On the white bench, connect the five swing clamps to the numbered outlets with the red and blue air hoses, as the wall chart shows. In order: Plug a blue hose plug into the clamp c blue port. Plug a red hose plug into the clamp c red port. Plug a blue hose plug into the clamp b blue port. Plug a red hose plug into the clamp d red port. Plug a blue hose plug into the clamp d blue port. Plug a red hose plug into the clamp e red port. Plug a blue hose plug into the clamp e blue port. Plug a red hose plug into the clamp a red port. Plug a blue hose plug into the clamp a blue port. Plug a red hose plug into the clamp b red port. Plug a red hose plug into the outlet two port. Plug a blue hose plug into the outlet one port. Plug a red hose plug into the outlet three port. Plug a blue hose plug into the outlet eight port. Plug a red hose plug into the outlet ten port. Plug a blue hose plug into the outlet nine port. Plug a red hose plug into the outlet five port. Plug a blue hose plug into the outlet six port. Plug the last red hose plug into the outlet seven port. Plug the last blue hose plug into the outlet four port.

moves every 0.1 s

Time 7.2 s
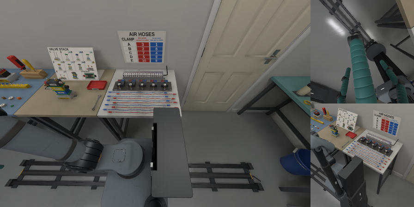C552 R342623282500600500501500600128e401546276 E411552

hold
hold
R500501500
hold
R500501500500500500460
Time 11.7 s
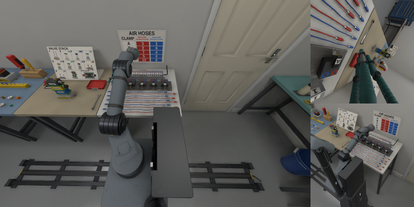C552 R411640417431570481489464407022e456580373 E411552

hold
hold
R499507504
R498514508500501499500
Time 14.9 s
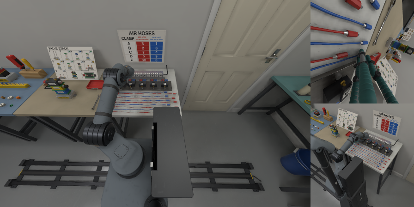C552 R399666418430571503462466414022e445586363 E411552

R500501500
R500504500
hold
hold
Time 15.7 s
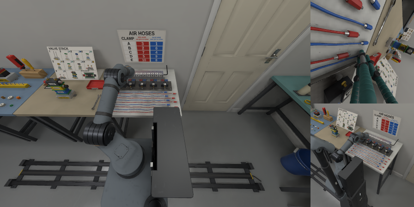C552 R399666418429571502462465414016e446587364 E411552

hold
hold
hold
hold
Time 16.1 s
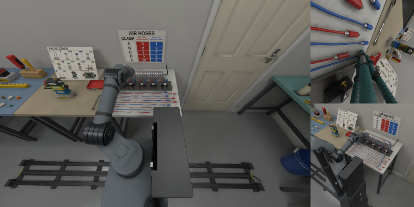C552 R399666418429571502462465414015e446587364 E411552

R500491500
R500480500501500499500
R502467499504496496500e496480491
R507460499507492492500e495474489
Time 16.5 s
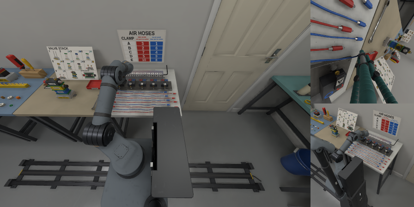C552 R400656418432574503464471411015e445581361 E411552

R519460499511488488500e497471486
R532465498515485484500
R540471497517483483500
R544476497517482482500
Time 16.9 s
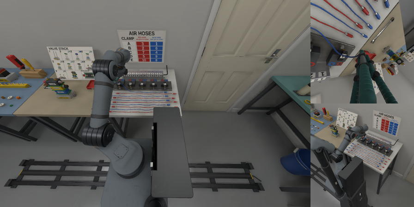C552 R414642417450586509481500402015e444569354 E411552

R547481498517482481500
R548484498517483481500
R549486497517483482500
R550488497517483482500
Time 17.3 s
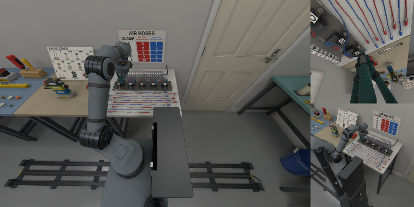C552 R435635416470593523510527404015e446559343 E411552

R550491497517483481500
R550492498517483481500
R550493501517483481500
R551493506517483482500
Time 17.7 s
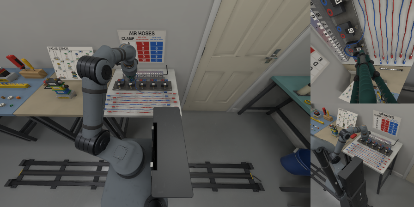C552 R457631416487590542543543421015e448554331 E411552

R548494515517483482500
R542494524517484482500
R531496535518484482500
R520500544518484482500
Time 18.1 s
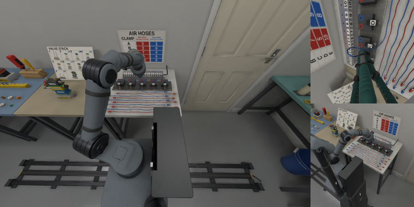C552 R473629428497579562572544447015e452555329 E411552

R513513547516486484500e507532516
R507526544513489488500
R503534530508494494500
R500536516504498498500
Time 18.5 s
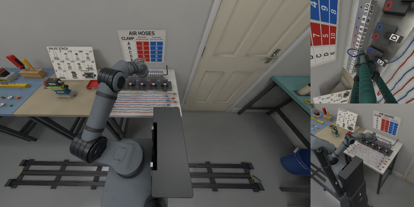C552 R477641443499570572585539464015e455570337 E411552

R499529507
R498521503
R498511501
R499504501
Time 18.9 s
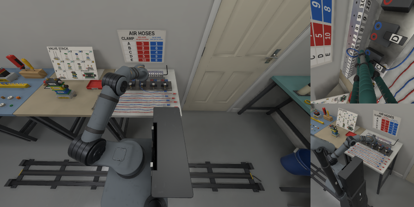C552 R477648444499569573585539464015e456577339 E411552

hold
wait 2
R499502500
R500505500
R500506500
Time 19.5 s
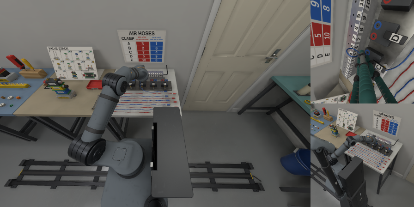C552 R476649444499569573585539464015e456578339 E411552

R500506499499500500500
R500506499
R500506500
R500506500
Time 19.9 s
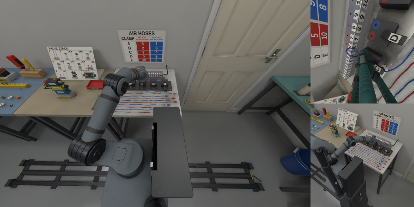C552 R476652444499569572585539464015e456579340 E411552

R500505500
R500506499
R500508499
R500510499
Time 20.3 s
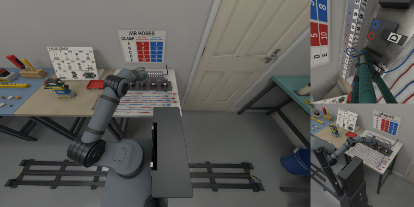C552 R476653444499568573585539464015e456581340 E411552

R500511499
R500513499
R500515499
R500517499
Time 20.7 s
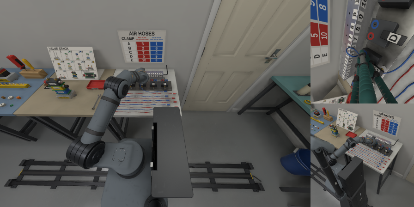C552 R477654445499567574585540465015e456582340 E411552

R499518499
R499520499
R499520499497500501500
R499522499
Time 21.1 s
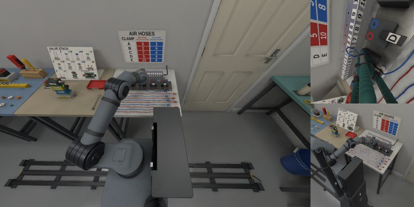C552 R477655445499567575585540465015e457584340 E411552

R500502502500500500500
hold
hold
hold
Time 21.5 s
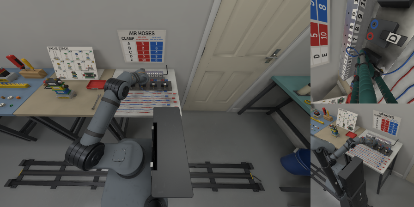C552 R477655444499567575585540465015e457584338 E411552

hold
hold
R500500502
R500499502
hold
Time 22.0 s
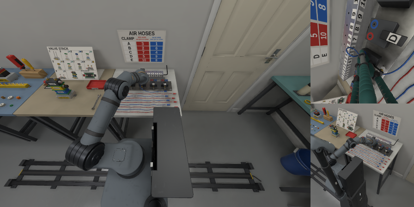C552 R477655444499567574585540465015e457583338 E411552

hold
R500499501500500500510
R500499500500500500506
hold
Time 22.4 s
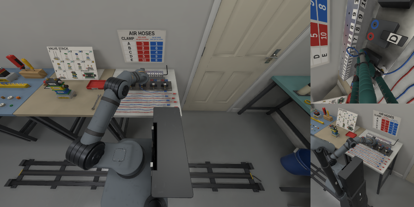C552 R477654444499567574585540465021e457583338 E411552

hold
R500500500
hold
hold
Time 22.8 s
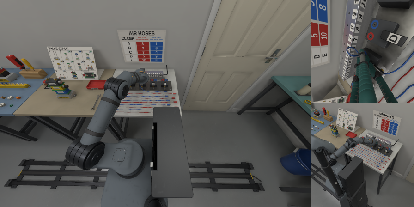C552 R477654444499567574585540465021e457583338 E411552

hold
R500493492
R501485484499499499500
R503476478496495495500
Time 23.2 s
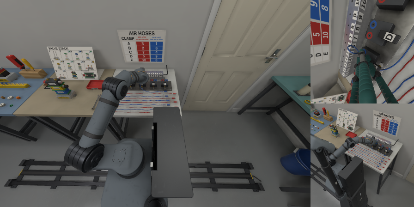C552 R477650440499568574586538466022e456580335 E411552

R507472477491491491500
R513473481486487487500
R520475484482484483500
R525477487480482481500
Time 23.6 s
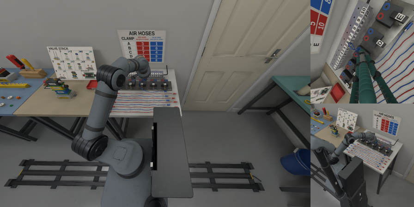C552 R483638431501581558597513480022e457565335 E411552

R529479488480482481500
R531484487481482481500
R532489487481482481500
R532495487481482481500
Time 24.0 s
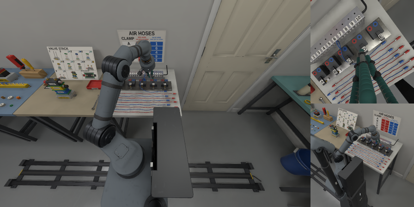C552 R496632426514593535598483508022e461561345 E411552

R532501488481482481500
R531507488481482481500
R529510488481482481500
R527513489481482480500
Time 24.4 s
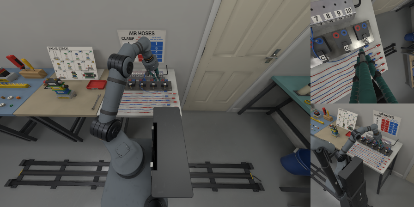C552 R508635420533593515584464541022e463563353 E411552

R526515490481482480500
R524518490481482481500
R523520490482482481500
R521522491482482480500
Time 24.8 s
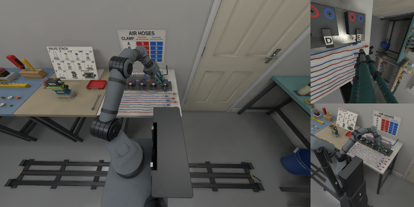C552 R519643416556583502557459571022e461568359 E411552

R519523491483483481500
R518526490487487486500
R518528489491492491500
R516524491496496496500
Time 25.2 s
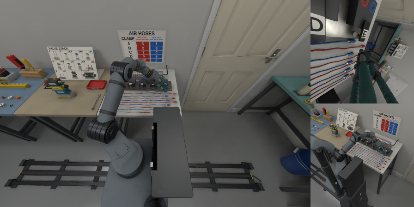C552 R527655412570571499537465586022e459576361 E411552

R511517494
R505509497
hold
R499500500
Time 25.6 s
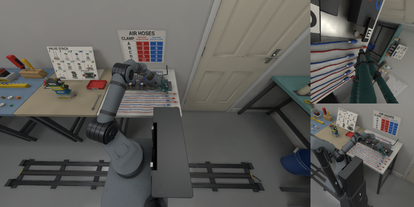C552 R529658410570571500536465586022e460578361 E411552

hold
R503501500
R519507503
R535514506500501499500
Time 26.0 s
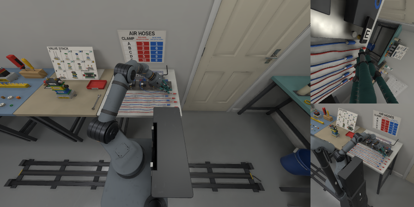C552 R534660411570571499536465586022e463579362 E411552

R535516505
R523515502
R510512500
R503509500
